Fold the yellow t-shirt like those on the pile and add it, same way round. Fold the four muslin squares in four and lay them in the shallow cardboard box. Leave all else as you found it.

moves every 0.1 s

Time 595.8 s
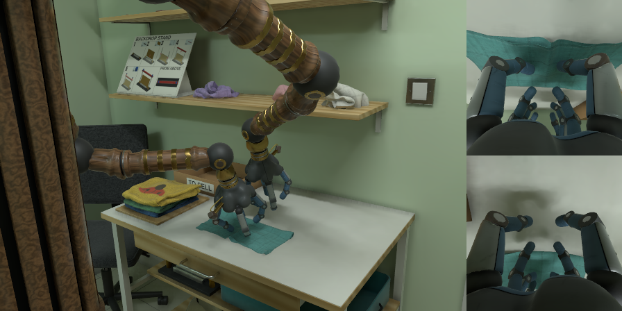C515 R527633584519595524516522404069t500455679i544500679m500544679r456500679e544516480 L503642554524592531404527492064t500546675i538500672m500462672r462500672e382570524

L498499498t500506503i511500505m500490505r490500505
L498500497t500515504i523500506m500478506r478500506
L498501497t500506503i513500504m500488504r488500504
Lt500508502i511500502m500489502r489500502
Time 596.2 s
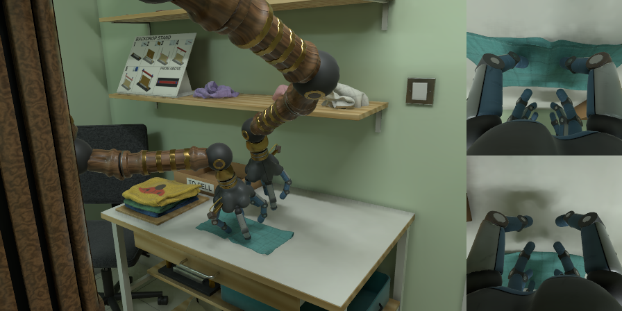C515 R527633584519595524516522404069t500455679i544500679m500544679r456500679e544516480 L502642553524592531404528492090t500554678i555500678m500444679r444500679e382571523

L498502498t500506501i504500500m500497500r497500500
L498502498t500507501i504501501m500498500r498500500
L497503498t500504501i501501501m500502500r502500500
L497503497t500500501i498501500m500504499r504500499
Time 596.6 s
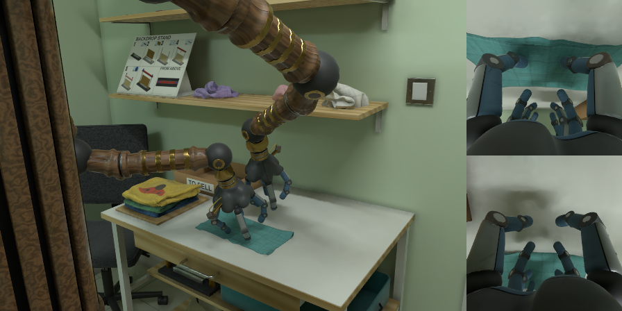C515 R527633584519595524516522404069t500455679i544500679m500544679r456500679e544516480 L502642553524592531404527492092t500555678i556499678m500443679r443500679e381571523

Lt500495499i492501498m500509498r510500498
L498504498t500489498i483501496m500517496r518500496
L498503498t500483495i476501493m500524493r524500493
L498502498t500485496i478500493m500522493r521500493
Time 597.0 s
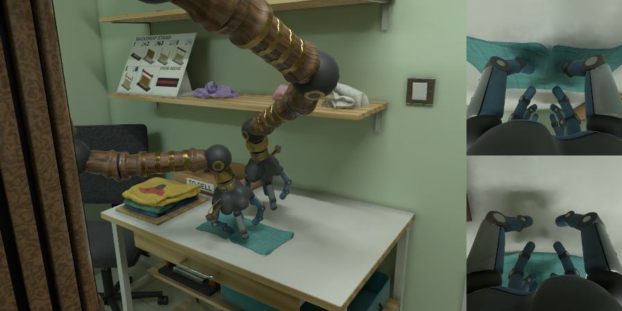C515 R527633584519595524516522404069t500455679i544500679m500544679r456500679e544516480 L501643552524592531404527492056t500540674i536500673m500463673r464500673e381571522

Lt500506503i509500504m500492504r491500504
L498500498t500512505
L498500498t500508504i514500506m500487506r487500506
L498501498t500505503
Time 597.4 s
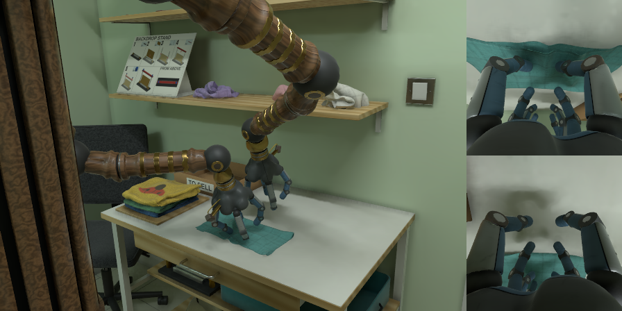C515 R527633584519595524516522404069t500455679i544500679m500544679r456500679e544516480 L501643552524592531404528492070t500543677i544499678m500453679r453500679e380571521

L498503497t500502502i501501501m500501500r502500500
L498503497t500500501i497501500m500506499r506500499
L498503497t500494498i487501496m500515495r515500495
L498504497t500486495i477501491m500525490r525500490
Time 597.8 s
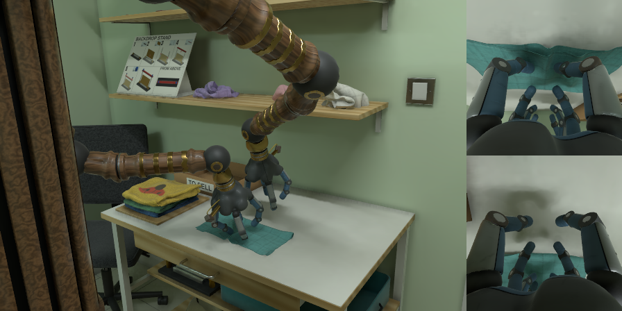C515 R527633584519595524516522404069t500455679i544500679m500544679r456500679e544516480 L500643551523592531404527492055t500538676i536500676m500463676r463500676e380571521

L498503497t500482493i473501488m500528488r528500488
L498501498t500486495i481500492
L498500498t500495499i494500499m500506499r506500499
L498500497t500503504i506500506m500494506r493500506
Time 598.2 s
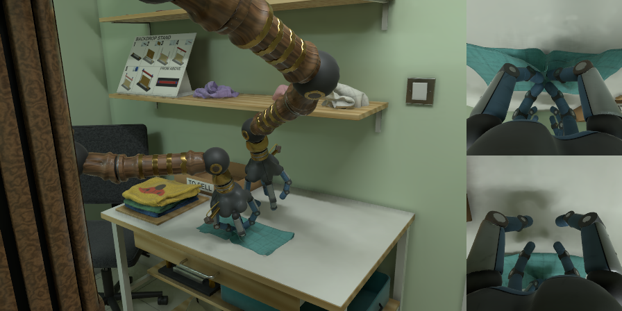C515 R527633584519595524516522404069t500455679i544500679m500544679r456500679e544516480 L500644550524592531404528492018t500523671i516500668m500485668r485500668e379572520

Lt500507505i511500508m500489508r489500508
L498500498t500511507i518500510m500482510r482500510
Lt500507505i512500507m500488507r489500507
L497501498t500505503i503500502m500496502r497500502
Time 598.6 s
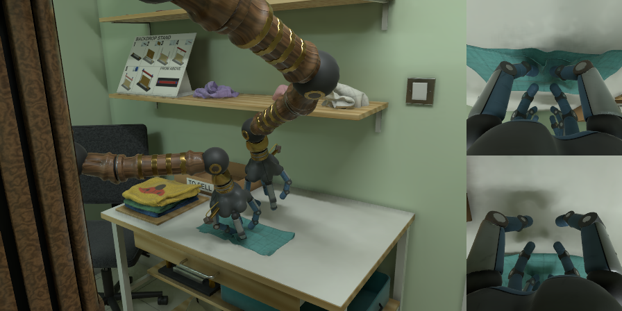C515 R527633584519595524516522404069t500455679i544500679m500544679r456500679e544516480 L500644550524592531404528492041t500528677i529499677m500468678r468500679e379572520

Lt500499500i493500498m500509497r509500497
L498503498t500493497i485501494m500518492r518500492
L498503497t500490495i480501490m500522489r521500489
Lt500487494i479500488m500522488r522500488
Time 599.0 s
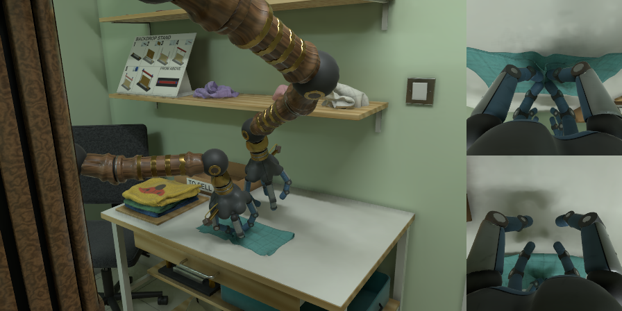C515 R527633584519595524516522404069t500455679i544500679m500544679r456500679e544516480 L499645549524592531404528492012t500519672i512500670m500487669r488500669e379572519

L498500498t500489494i484500490m500516491r516500491
L497500498t500492496i488499493m500512494
Lt500497499i494500498m500506498r503498499
L498500498t500502503i502500503m500498503r495497505
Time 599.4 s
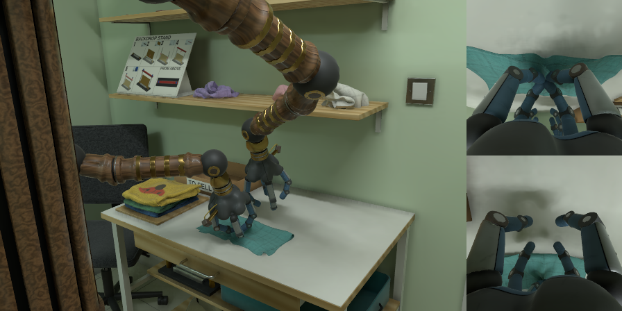C515 R527633584519595524516522404069t500455679i544500679m500544679r456500679e544516480 L499645549524592531404528492008t500517672i510500670m500489670r492503668e378572519

hold
L498500498i500500501m500500501
L498501498t500499500m500503499r501499500
L498501498i498499500
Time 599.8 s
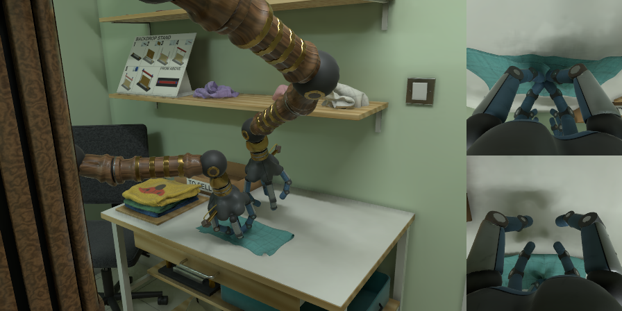C515 R527633584519595524516522404069t500455679i544500679m500544679r456500679e544516480 L498645548524592531404528492009t500516673i512500672m500487672r488501672e378572518

L498501498t500497500i494500498m500507497r505499498
L498501498t500495498i491500495m500510494r508499495
L498502498t500493497i488500493m500513493r511499494
L498502498t500491495i484501490m500516490r514499491
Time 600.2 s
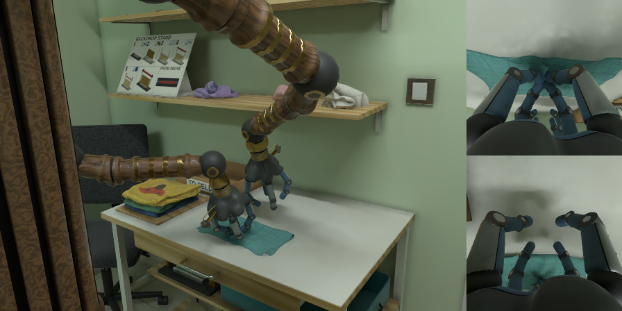C515 R527633584519595524516522404069t500455679i544500679m500544679r456500679e544516480 L498646548524592531404528492005t500514673i511499672m500489672r491501671e377572518

Lt500489494i482501488m500518488r516499489
Lt500488493i480501487m500520487r517499488
hold
hold
Lt500488493m500520486r516498489
L499501499i479502486
Lr517498489
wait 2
L500500500t500489493i482502488m500518488r514498490
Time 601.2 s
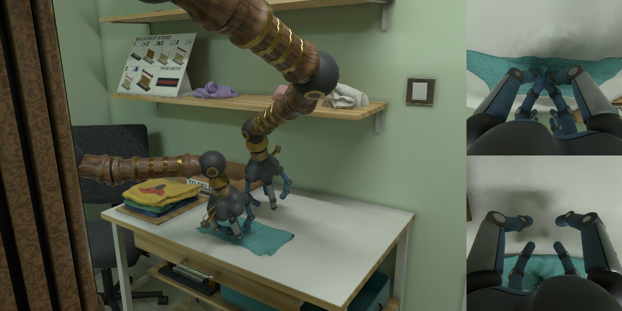C515 R527633584519595524516522404069t500455679i544500679m500544679r456500679e544516480 L498645547524592531404528492004t500513673i511498673m500489673r493502671e377572518

L500498501t500498499i494502497m500506497r502498499
L501496502t500509504i510502504m500490504r486498506
L502494502t500511505i514501506m500486506r482498508
L501495502t500515505i519500506m500483505r480499507
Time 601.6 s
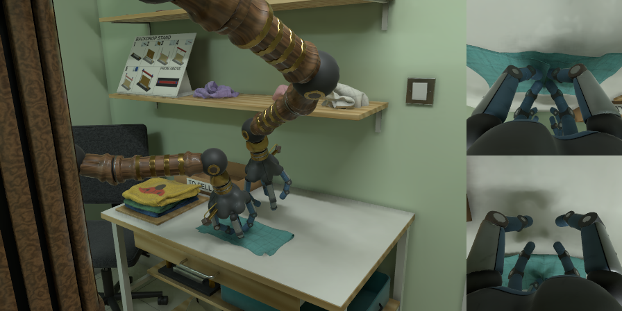C515 R527633584519595524516522404069t500455679i544500679m500544679r456500679e544516480 L499644548524592531404528492023t500522678i521500677m500479677r479500677e378572519

L501496502t500507502i509500503m500491503r491500503
L501497502t500511502i508500501m500491501r491500501
L500498501t500506501i502500500m500497500r498500500
L500497501t500508500i507500500m500493500r493500500
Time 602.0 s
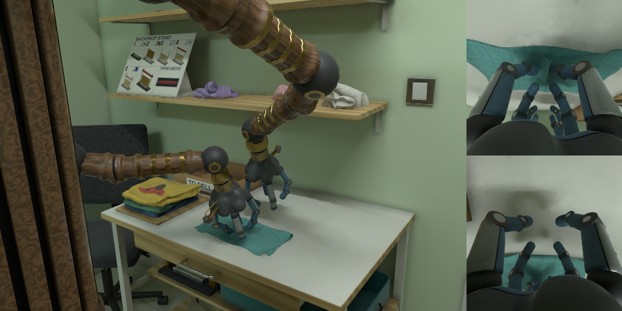C515 R527633584519595524516522404069t500455679i544500679m500544679r456500679e544516480 L499643549524592531404528492043t500532679i530500679m500470679r470500679e379572519

R499498499500501500500t500501500 L499496500501501500500t500503500i503500500m500498500r497500500
R499497499500506501500 L497493499502506500500t500503500i505500500m500495500r495500500
R500495498500510502500t500501500i499500500m500499500r501500500 L494488497504511500500t500501500
R500492496499512502500 L491482496505514500500i503500500r497500500
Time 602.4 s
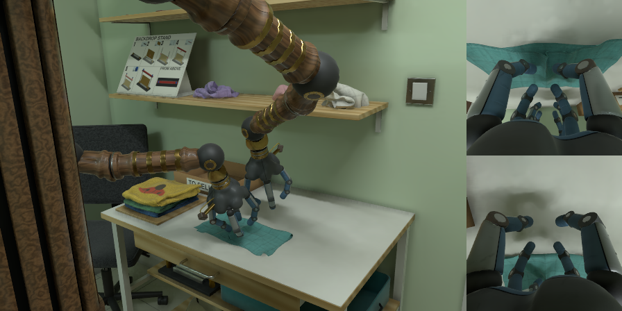C515 R527631584519596522505522402068t500456679i544500679m500544679r456500679e544516480 L498639549527591532404528504051t500536679i535500679m500465679r465500679e375571522

R500490495499512502500 L488478495505514501500t500501500i502500500m500498500r498500500
R499488495499512502500t500503499i495500498m500494498r506500498 L486476494505514501500
R500488494499512502500t500502500i499500500m500498500r502500500 L486476493505514501500i501500500m500498500r499500500
R500488494499511501500t500502499i496500499m500495499r504500499 L486478494505514501500i501500500m500499500r499500500
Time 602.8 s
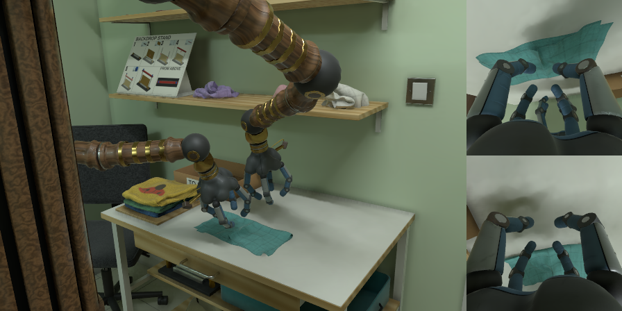C515 R527626581520596517486520403063t500458678i542500678m500541679r459500678e545515480 L492628546534588533407525527054t500537679i536500679m500463679r464500679e366567533

R499490495499511501500t500500501i501500501m500502501r498500501 L488480495504515501500
R498491496499510501500 L490483496505514500500
R498492495499509500500t500499500m500501500r499500500 L491484496505514500500
R499492495499509499500t500501500m500501500 L491485496505514500500
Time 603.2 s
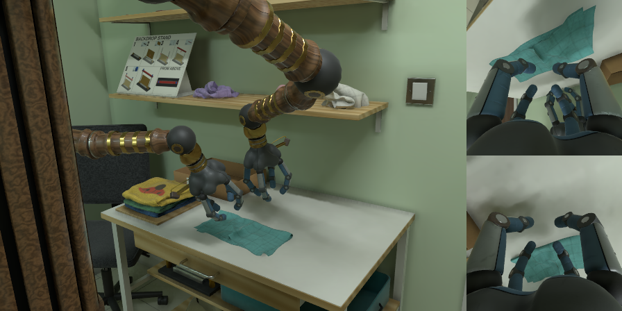C515 R527623579522597513471519406064t500458679i542500679m500541679r458500679e545515480 L488621544540586532415522549054t500537679i537500679m500463679r463500679e359560544

R499492495499509500500t500501500e498496505 L491485496505514499500
R498492495499509500500 L491486497506514499500
R498492495499509499500i499500500m500499500 L491486497506514500500
R498493494499509500500m500499500 L492486496505513500500
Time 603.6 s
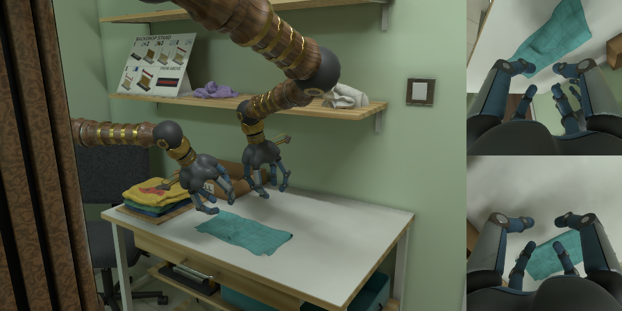C515 R526620577524597508458518411063t500459679i542500679m500541679r459500678e545513481 L484615543548583530428517567054t500537679i537500679m500463679r463500679e353551554

R498492494500509500500 L492487497505513500500
R498492495500509500500 L493488497505514499500
R498493495499509500500 L493488497506514499500
R497494495499509500500r501500500 L492488497506514500500
